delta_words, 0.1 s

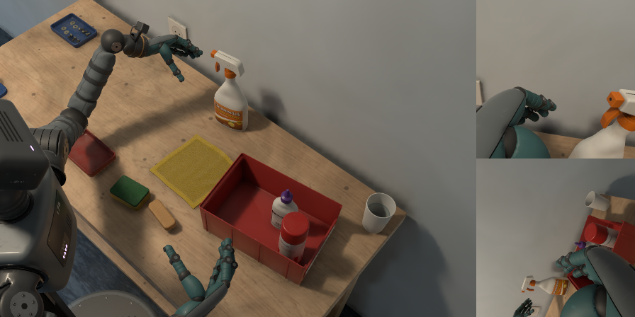R -74 864 407, -26 -14 96, 87 40 29, 96, tips 15 -12 123, 21 106 124, 4 106 125, -13 107 122, -28 104 102. L -140 1023 1043, 70 65 -30, -39 -1 -92, 95, tips 15 8 124, 21 -102 125, 4 -102 125, -13 -102 122, -27 -100 105. Camera 1227, 0 82 58, 100 0 0

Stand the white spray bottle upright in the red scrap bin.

R right 1 near 1 tipaway 0 L right 18 down 14 away 4 tipaway 1 ccw 1 tipright 1 close 1t500500500i500500500m500500500r500500500l500499499
